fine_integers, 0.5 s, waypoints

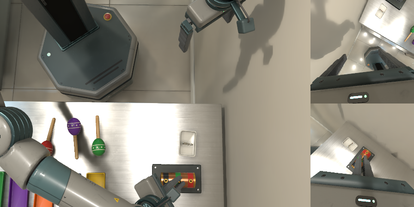R 826 -13 117, 4 50 -86, 100 -9 -1, 7. L 544 259 280, 0 0 -100, 0 -100 0, 128. Camera 717 -18 963, -14 10 -99, 57 82 0
82597,-1273,11749,-20182,-18417,-5371,673,54365,25946,28015,31394,-3,-3,12800

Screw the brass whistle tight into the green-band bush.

82553,-1351,11725,-23328,-15274,-6198,0,54398,25918,28000,31403,-4,7,12800
